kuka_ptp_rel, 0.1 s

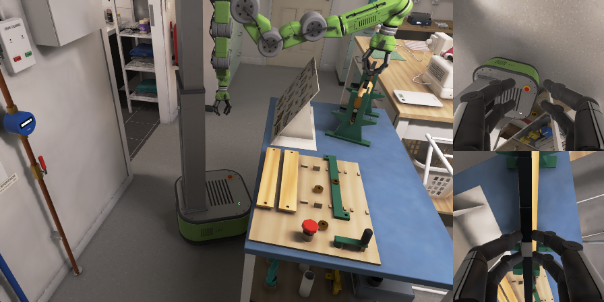R joints 17 40 61 13 109 162 131, 602 -355 1141, -6 4 -100, 76 -64 -8, 9, tips 19 -14 145, 18 10 145, -18 10 145, -18 -15 145. L joints 74 -5 -2 69 154 87 -88, 135 388 604, -6 -20 -98, 98 19 -10, 40, tips 18 28 147, 18 -27 147, -18 -27 147, -18 27 147. Torso joints 780. Base. Camera -276 -1438 1574, 20 80 -56, 97 -22 3

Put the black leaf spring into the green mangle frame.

R: PTP_REL {A1 -1.06, A2 1.51, A3 -2.09, A4 0.65, A5 0.05, A6 0.17, A7 1.39}
R: GRIP(0.0)
L: PTP_REL {A1 0.00, A2 -0.35, A3 0.22, A4 0.56, A5 -0.20, A6 0.52, A7 -0.21}
L: GRIP(40.0)
SET_torso({t1 -1.8})
